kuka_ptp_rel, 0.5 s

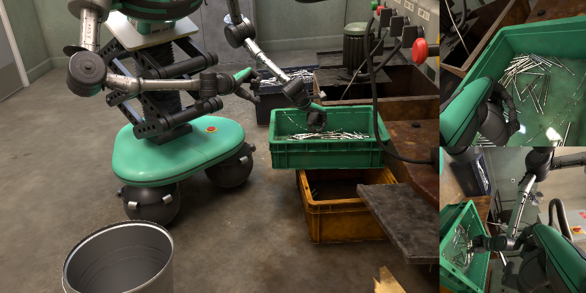R joints 62 35 -84 106 -67 19 51, 387 133 478, 40 68 -61, -64 68 34, 13, tips 18 27 106, 17 66 108, 6 43 74, -10 40 66, -21 39 59. L joints 13 19 -9 87 -19 -73 117, 421 372 261, 12 -6 -99, 8 -99 7, 0, tips 17 -39 106, 19 -51 107, 7 -45 65, -10 -42 57, -22 -41 52. Torso joints 14. Camera 1310 -720 952, -72 52 -46, 62 77 -10

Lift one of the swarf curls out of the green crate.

R: PTP_REL {A1 0.06, A2 0.02, A3 -0.02, A4 0.05, A5 -0.03, A6 -0.02, A7 0.07}
R: GRIP(12.9)
L: PTP_REL {A1 -14.47, A2 5.17, A3 4.18, A4 18.26, A5 3.44, A6 11.35, A7 0.89}
